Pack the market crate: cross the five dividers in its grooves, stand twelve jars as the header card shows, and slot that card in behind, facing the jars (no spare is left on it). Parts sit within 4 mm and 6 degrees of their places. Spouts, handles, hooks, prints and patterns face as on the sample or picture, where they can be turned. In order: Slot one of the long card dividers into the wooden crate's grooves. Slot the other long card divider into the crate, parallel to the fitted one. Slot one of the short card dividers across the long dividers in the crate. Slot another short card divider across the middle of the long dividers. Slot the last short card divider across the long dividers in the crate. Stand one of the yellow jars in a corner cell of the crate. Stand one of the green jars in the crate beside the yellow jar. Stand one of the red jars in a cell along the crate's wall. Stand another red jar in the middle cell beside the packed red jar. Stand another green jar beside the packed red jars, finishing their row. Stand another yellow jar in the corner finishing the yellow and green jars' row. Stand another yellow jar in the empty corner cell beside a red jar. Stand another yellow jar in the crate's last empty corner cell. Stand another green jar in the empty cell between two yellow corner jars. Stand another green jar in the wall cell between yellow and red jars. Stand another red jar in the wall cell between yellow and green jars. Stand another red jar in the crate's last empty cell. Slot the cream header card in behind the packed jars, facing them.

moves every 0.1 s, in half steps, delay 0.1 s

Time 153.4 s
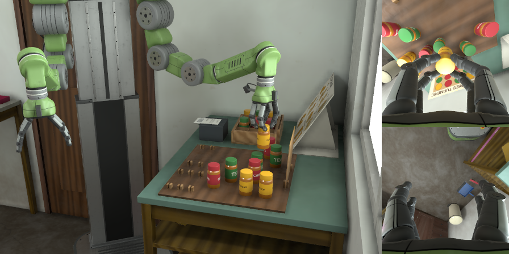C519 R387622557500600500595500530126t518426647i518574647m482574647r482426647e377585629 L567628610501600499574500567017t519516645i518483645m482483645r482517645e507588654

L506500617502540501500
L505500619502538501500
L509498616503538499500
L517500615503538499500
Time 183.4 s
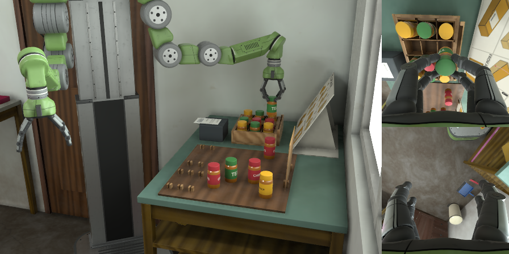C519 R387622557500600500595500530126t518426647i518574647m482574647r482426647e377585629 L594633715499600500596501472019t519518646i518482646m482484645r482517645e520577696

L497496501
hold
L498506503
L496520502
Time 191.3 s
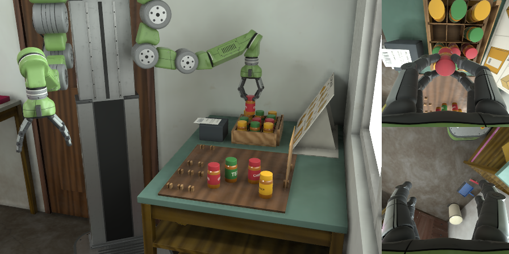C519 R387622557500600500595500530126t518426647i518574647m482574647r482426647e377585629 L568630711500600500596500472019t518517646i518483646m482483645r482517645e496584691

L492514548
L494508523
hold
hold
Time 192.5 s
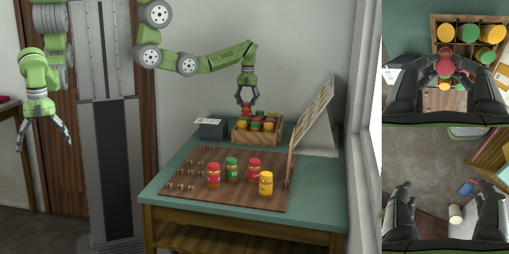C519 R387622557500600500595500530126t518426647i518574647m482574647r482426647e377586629 L566644723500600500596500472019t518517646i518483646m482483645r482517645e496589694

L497542501
L497526501
L497514501
L496508502t500491497i501513496m501512496r501488496
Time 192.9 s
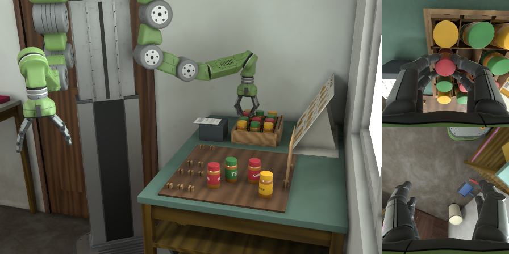C519 R387622557500600500595500530126t518426647i518574647m482574647r482426647e377586629 L566654723500600500596500473019t518517646i518483646m482483645r482517645e495593694

Lt500497499i500505499m500504499r500496499
L497498501t500501500i500499500m500499500r500501500
Lt500501500i500499500m500499500r500501500
Lt500502500i500498500m500498500r500502500
Lt500502500i500498500m500498500r500502500
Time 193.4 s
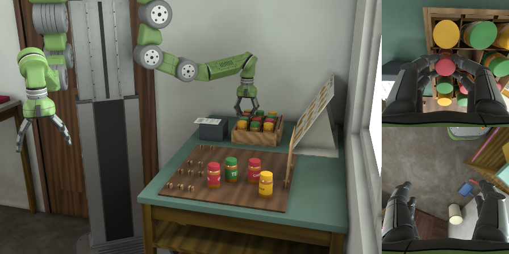C519 R387622557500600500595500530126t518426647i518574647m482574647r482426647e377586629 L566655723500600500596500472022t519519646i518481646m482481646r482519646e495594694

Lt500506500i500494500m500494500r500506500
Lt500508500i500491500m500491500r500509500
Lr500506500
Li500496500m500496500
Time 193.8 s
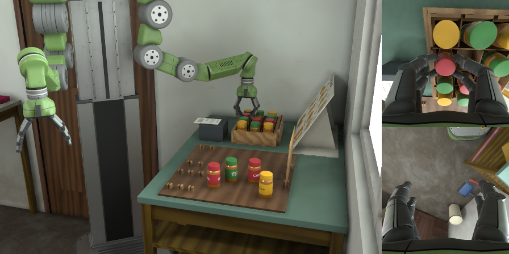C519 R387622557500600500595500530126t518426647i518574647m482574647r482426647e377586629 L566655723500600500596500472033t519525646i518476646m482476646r482524646e495594694

L499496502
L499482502
L497466501m500500501r500501501
L498454496
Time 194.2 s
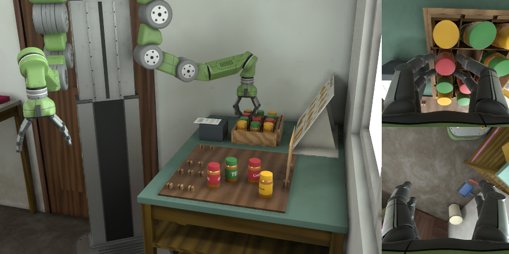C519 R387622557500600500595500530126t518426647i518574647m482574647r482426647e377586629 L566653723500600500596500473040t519528646i518472646m482472646r482527646e495592694

L497452483
L493466452
L492482422
L489494401
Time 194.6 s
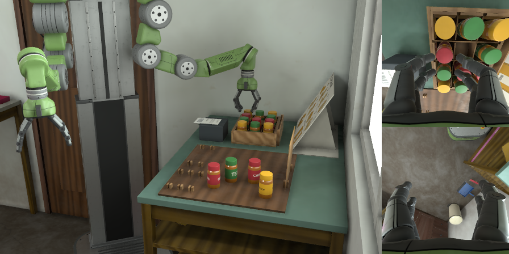C519 R387622557500600500595500530126t518426647i518574647m482574647r482426647e377586629 L566645716500600501596500473040t519528646i518472646m482472647r482528647e492591690

L489498390
L489498387
L489498387
L489500387
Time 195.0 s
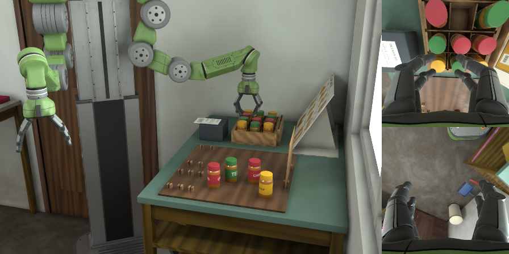C519 R387622557500600500595500530126t518426647i518574647m482574647r482426647e377586629 L564645696500600501596500472040t519528646i518472646m482472647r482528647e489592685

L488500389
L489500387
L489498387
L491498388
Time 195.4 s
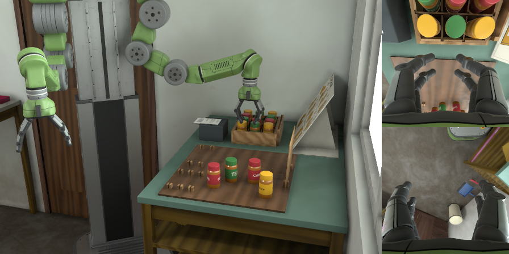C519 R387622557500600500595500530126t518426647i518574647m482574647r482426647e377586629 L563645672500600501596500473040t519528646i518472646m482472647r482528647e487594680

L489500387
L489498387
L488498389
L491498388
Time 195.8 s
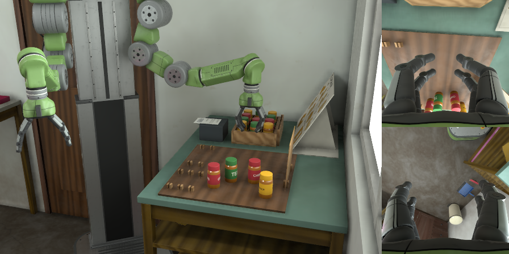C519 R387622557500600500595500530126t518426647i518574647m482574647r482426647e377586629 L561645648500600501596500473040t519528646i518472646m482472647r482528647e490594674

L491498388
L491498388
L489498387
L489498387
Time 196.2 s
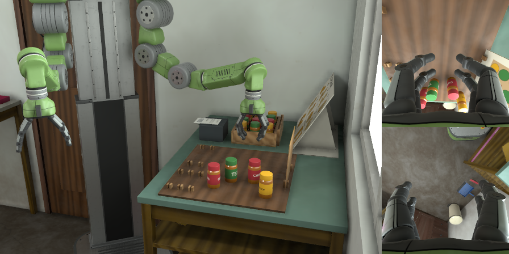C519 R387622557500600500595500530126t518426647i518574647m482574647r482426647e377586629 L559645625500600501596500473040t519528646i518472646m482472647r482528647e495594665

Re501502498 L491498388e527480438
L491498391
L492496401
L493496428
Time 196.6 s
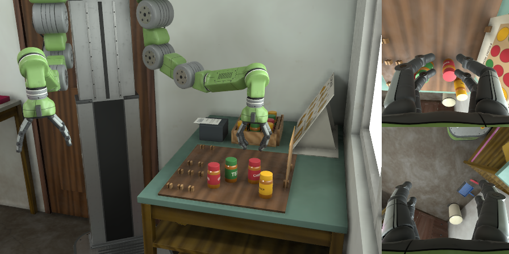C519 R387622557500600500595500530126t518426647i518574647m482574647r482426647e377586629 L558645601500600501596501473040t519528646i518472646m482472647r482528647e501590652

L496496456
L498498482
hold
hold
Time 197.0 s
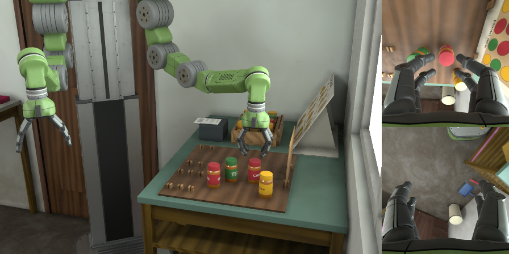C519 R387622557500600500595500530126t518426647i518574647m482574647r482426647e377586629 L557645590500600501596500472040t519528646i518472646m482472647r482528647e503588645

hold
hold
hold
L500498500
hold
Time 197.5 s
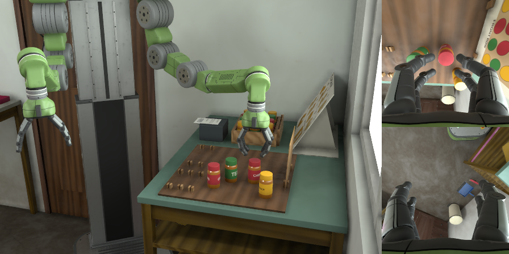C519 R387622557500600500595500530126t518426647i518574647m482574647r482426647e377586629 L557645590500600500596500472040t519528646i518472646m482472647r482528647e503588645

L501498503
hold
hold
L497500501
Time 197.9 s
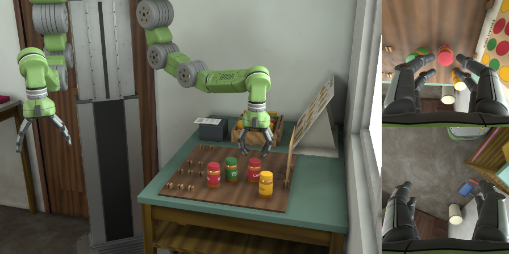C519 R387622557500600500595500530126t518426647i518574647m482574647r482426647e377586629 L557645590500600500596500472040t519528646i518472646m482472647r482528647e504588645

L497510501
L497522501
L499532502
L499536502t500498501i500502501m500503500r500497500
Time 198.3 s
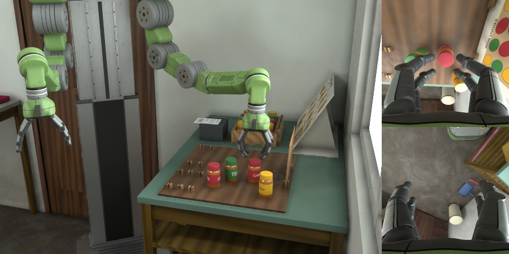C519 R387622557500600500595500530126t518426647i518574647m482574647r482426647e377586629 L557647590500600500596500473040t519528646i518472646m482472647r482528647e503588645

L499528502t500493501i500508501m500509500r500491500
L499516502t500489500i500512500m500513500r500487500
L498508503i500509500m500509500r500491500
Lt500495499i500507498m500507498r500493498
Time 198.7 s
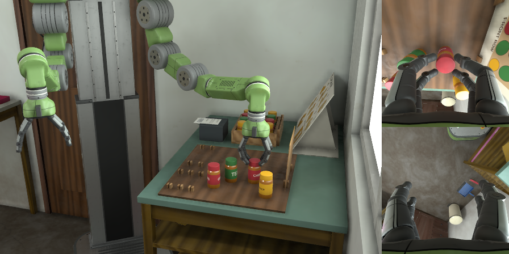C519 R387622557500600500595500530126t518426647i518574647m482574647r482426647e377586629 L557654590500600500596500473028t519522647i518478647m482479647r482521647e503590645

Lt500491497i500514495m500513495r500487495
L499502502t500486494i500521491m500519491r500481491
Li500519492
Lm500517493
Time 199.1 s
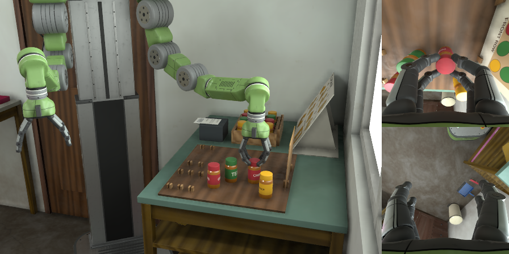C519 R387622557500600500595500530126t518426647i518574647m482574647r482426647e377586629 L557654590500600500596500473020t519518646i518482646m482484646r482517646e503591645

Lr500483493
hold
L499496502
L499482502
L499464502
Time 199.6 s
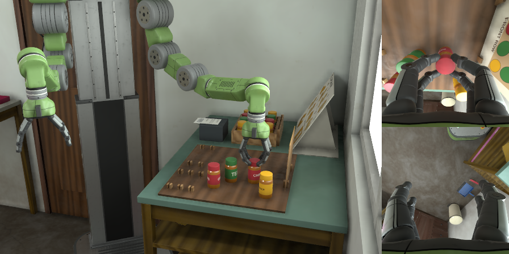C519 R387622557500600500595500530126t518426647i518574647m482574647r482426647e377586629 L557653590500600500596500472019t519517646i518483646m482484646r482516646e503590645

L499436504
L500418514
L503416538
L509426566
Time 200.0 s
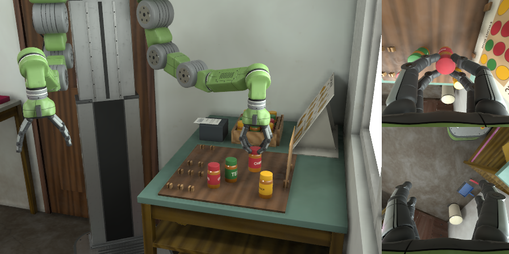C519 R387622557500600500595500530126t518426647i518574647m482574647r482426647e377586629 L558641591500600500596499472019t519517646i518483646m482484646r482516646e503588646

L515444589
L519458604
L521472613
L520480614
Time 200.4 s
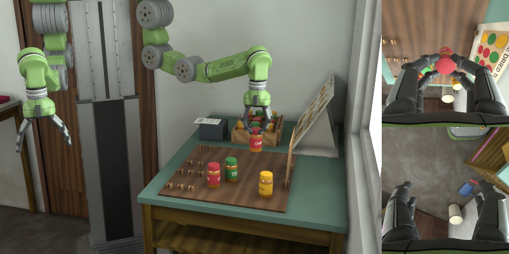C519 R387622557500600500595500530126t518426647i518574647m482574647r482426647e377586629 L561630610500600499596499473019t519517646i518483646m482484646r482516646e501585655

L520488614
L521492617
L521494617
L521498617
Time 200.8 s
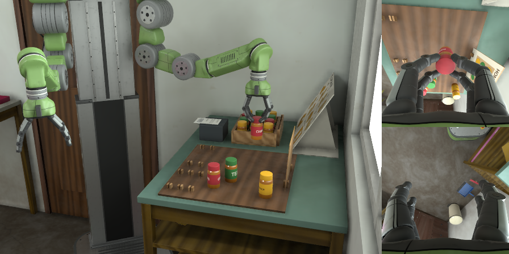C519 R387622557500600500595500530126t518426647i518574647m482574647r482426647e377586629 L565628633500600499596500473019t519517646i518483646m482484646r482516646e498585666

L521500617
L521498617
L521498617
L520498614
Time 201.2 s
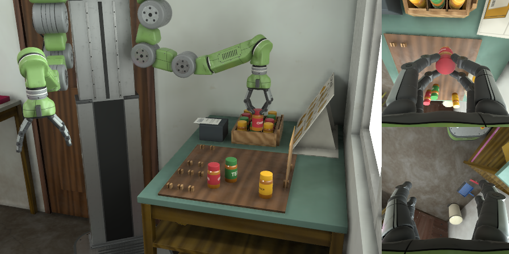C519 R387622557500600500595500530126t518426647i518574647m482574647r482426647e377586629 L569628657500600499596500473019t519517646i518483646m482484646r482516646e497584675

L520498614
L520498614
L520498614
L520498614
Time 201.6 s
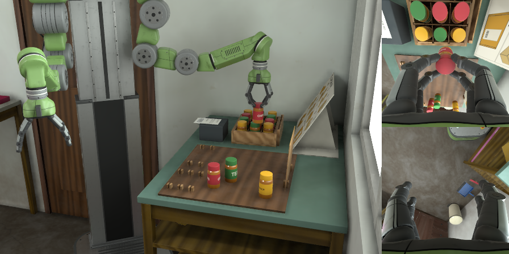C519 R387622557500600500595500530126t518426647i518574647m482574647r482426647e377586629 L574628681500600500596500472019t519517646i518483646m482484646r482516646e498583681

L520498614
L519500616
L519506611
L517512600
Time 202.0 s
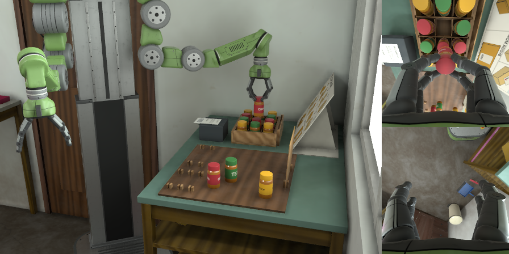C519 R387622557500600500595500530126t518426647i518574647m482574647r482426647e377586629 L578628705500600500596500473019t519517646i518483646m482484646r482516646e503581689

L512514575501500498500
L507512548
L502508523
hold
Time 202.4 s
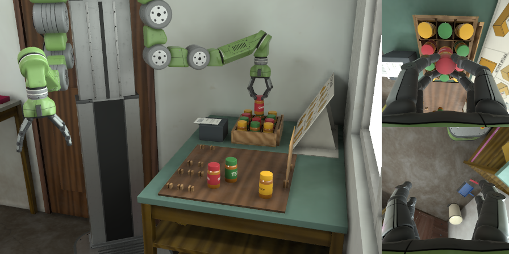C519 R387622557500600500595500530126t518426647i518574647m482574647r482426647e377586629 L580632719500600500596500472019t519517646i518483646m482484646r482516646e508581695

hold
hold
Li501518492m501516494r501484494
hold
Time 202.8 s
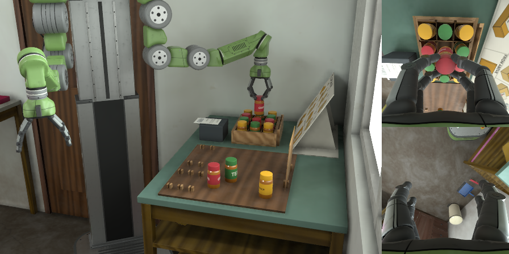C519 R387622557500600500595500530126t518426647i518574647m482574647r482426647e377586629 L580632719500600500596500472019t519517646i518483646m482484646r482516646e508581695

L497504501
L496518502
L496542502
L497568501
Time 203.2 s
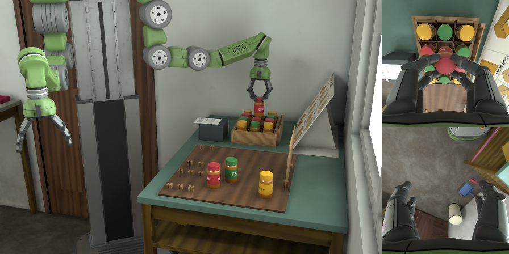C519 R387622557500600500595500530126t518426647i518574647m482574647r482426647e377586629 L580636719500600500596500472019t519517646i518483646m482484646r482516646e507583695

L497578501
L497572501
L497554501
L497534501
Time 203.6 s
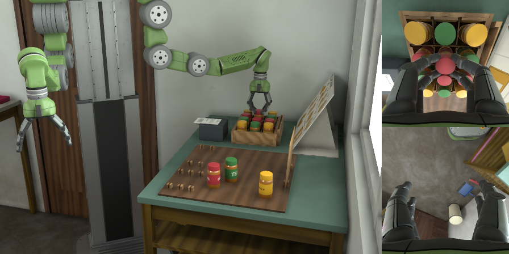C519 R387622557500600500595500530126t518426647i518574647m482574647r482426647e377586629 L580650719500600500596500472019t519517646i518483646m482484646r482516646e507588695

L497518501
L497510501
Lt499494498i501509497m501508497r501492497
Lt500501500i500501500m500501500r500499500
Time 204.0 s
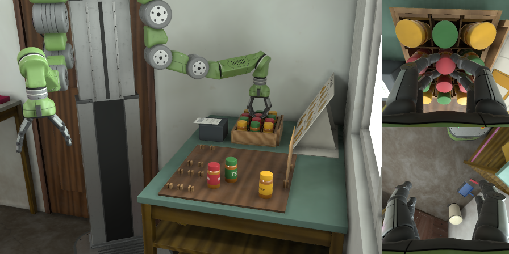C519 R387622557500600500595500530126t518426647i518574647m482574647r482426647e377586629 L580654719500600500596500472019t519518646i518482646m482484646r482517646e507591695

Li500499500m500499500r500501500
Lt500501500i500499500m500499500r500501500
Lt500502500i500498500m500498500r500502500
Lt500503500i500498500m500497500r500502500
Lt500506500i500494500m500492500r500507500
Lt499506500i500492500m500492500r500508500
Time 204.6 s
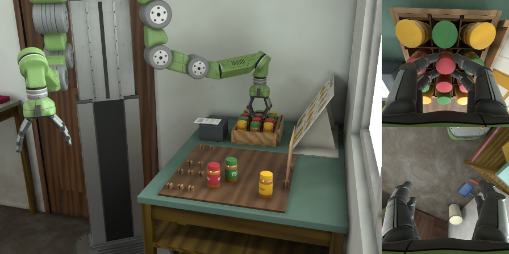C519 R387622557500600500595500530126t518426647i518574647m482574647r482426647e377586629 L580654719500600500596500472025t519521646i518480646m482481646r482520646e507591695

Lt499503500i500495500m500495500r500506500
L494496501r500502500
hold
L497498501
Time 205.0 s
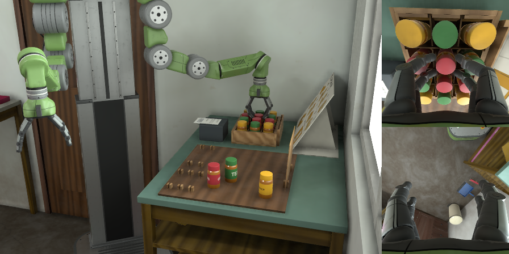C519 R387622557500600500595500530126t518426647i518574647m482574647r482426647e377586629 L580654719500600500596500472036t518526646i518474646m482474646r482526646e507591695

hold
hold
L497482501
L497462501
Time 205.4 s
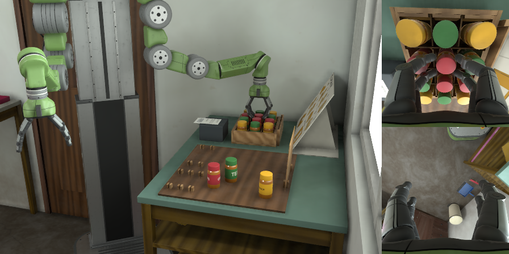C519 R387622557500600500595500530126t518426647i518574647m482574647r482426647e377586629 L580654719500600500596500472036t518526646i518474646m482474646r482526646e507591695

L498432496
L498410484t500498500i500502500m500502500r500498500
L501400462t500493500i500508500m500507500r500492500
L502408439t500490500i500511500m500510500r500489500
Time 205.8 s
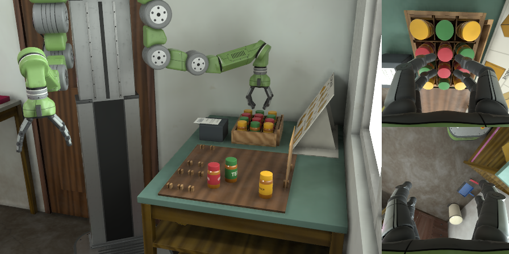C519 R387622557500600500595500530126t518426647i518574647m482574647r482426647e377586629 L580637715501600500596499472032t518523646i518476646m482476646r482524646e506585694

L502426417t500497499i500505499m500505499r500495499
L505442402499502502500t500500501i500501500m500501500r500499500
L506458393t500497500i500503500m500503500r500497500
L507468389t500495499i500507498m500506498r500493498
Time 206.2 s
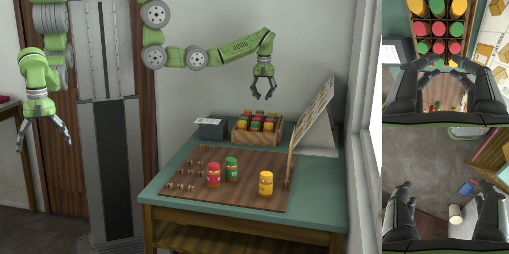C519 R387622557500600500595500530126t518426647i518574647m482574647r482426647e377586629 L582624696500600501596500472021t518519647i518481646m482482646r482518646e507579687

L505480388t500499500i500501501m500500501r500499501
L505486388t500499500i500501500m500501500r500499500
L505492388t500495499i500507498m500507498r500493498
L506494386t500499500i500501500m500501500r500499500
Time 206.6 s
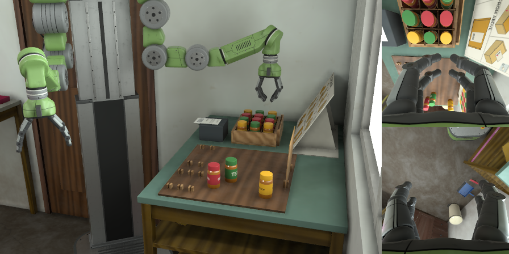C519 R387622557500600500595500530126t518426647i518574647m482574647r482426647e377586629 L584621675500600501596500472015t518516646i518485646m482484646r482515646e509578681

L506498386t500495499i500508498m500507498r500492498
L506498386498502499500t500502501i500497502m500497502r500504502
L505498388
L505498388i500495502
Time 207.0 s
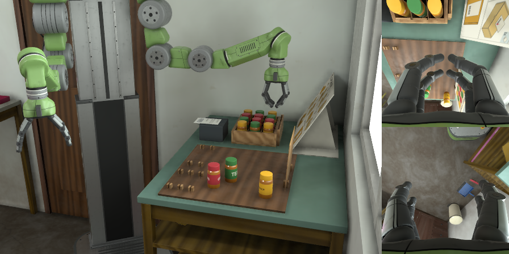C519 R387622557500600500595500530126t518426647i518574647m482574647r482426647e377586629 L586621651500600501596500471008t518513646i518489646m482488645r482511646e513578671

L505498388
L505498388
L504496385
L505496388
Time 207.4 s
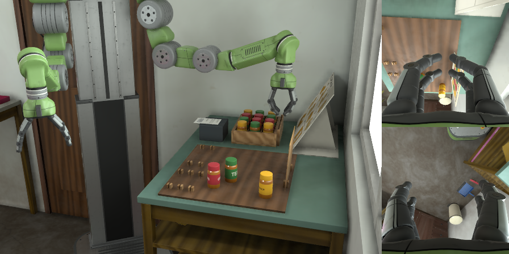C519 R387622557500600500595500530126t518426647i518574647m482574647r482426647e377586629 L588621627500600501596500471013t518515646i518485647m482486647r482515647e518576660

L506496391498502499500
L504498400
L503496423
L502498451
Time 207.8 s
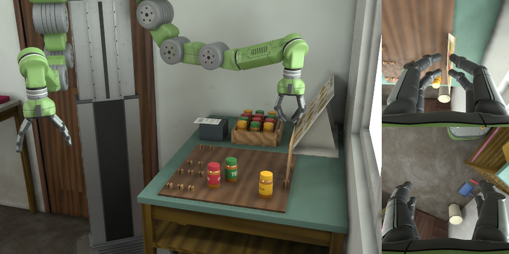C519 R387622557500600500595500530126t518426647i518574647m482574647r482426647e377586629 L589621605499600501595501470013t518515646i518485647m482486647r482515647e524571647

L500498478
hold
hold
hold
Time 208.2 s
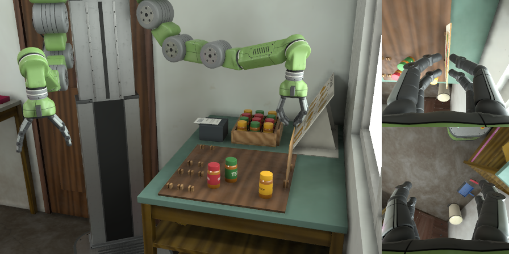C519 R387622557500600500595500530126t518426647i518574647m482574647r482426647e377586629 L590621600500600500595500470013t518515646i518485647m482486647r482515647e526569643

hold
hold
L504514501
L509532501500502500500
L507550500
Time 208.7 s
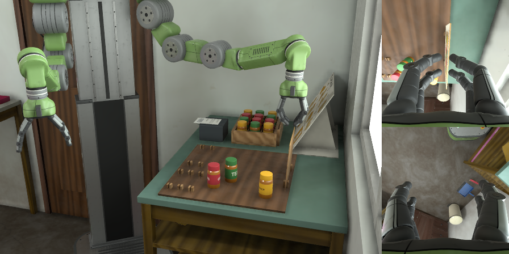C519 R387622557500600500595500530126t518426647i518574647m482574647r482426647e377586629 L591624600500600500595500470013t518515646i518485647m482486647r482515647e527569643

L504558501t500498500i500503500m500503500r500497500
L502548501t500496500i500505500m500505500r500495500
L499526502t500496500i500506500r500495500
L496510502t500496500i500506500m500505500r500495500
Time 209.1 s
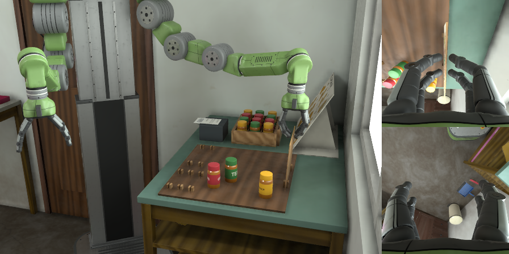C519 R387622557500600500595500530126t518426647i518574647m482574647r482426647e377586629 L592634600500600500595500469008t518512646i518488647m482488647r482512647e528572643

Lt500496500i500506500m500505500r500495500
Lt500496500i500505500m500505500r500494500
Lt500499500i500502499m500501499r500498499
Lt500492496i500514493m500513493r500486493
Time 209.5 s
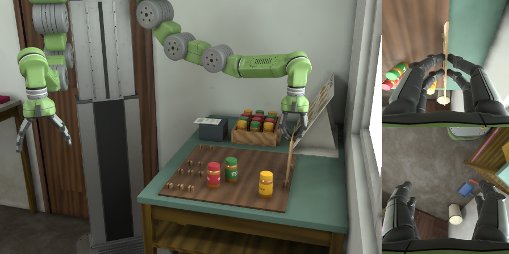C519 R387622557500600500595500530126t518426647i518574647m482574647r482426647e377586629 L592635600500600500595500469001t518509647i518492648m482492647r482508647e527573643

Lt500483491i500526485m500525485r500475485
Lt500478486i500532478m500532479r500468479
Lt500479487i500531479r500469480
Lm500531481
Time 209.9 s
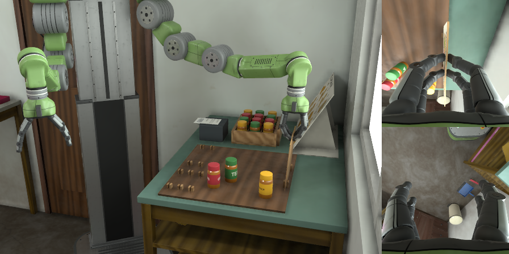C519 R387622557500600500595500530126t518426647i518574647m482574647r482426647e377586629 L592635600500600500595500469000t518507646i518495646m482493646r482506646e527573643

hold
L496494502m500530481
hold
hold
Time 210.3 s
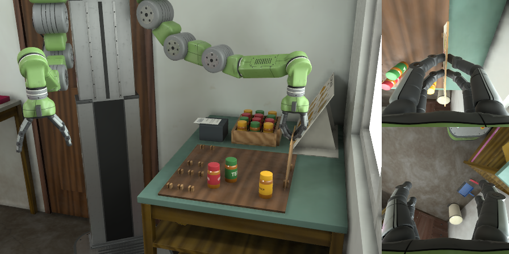C519 R387622557500600500595500530126t518426647i518574647m482574647r482426647e377586629 L592635600500600500595500469000t518507645i518495646m482494646r482506646e527573643

hold
L499484502
L498466503
L498440503
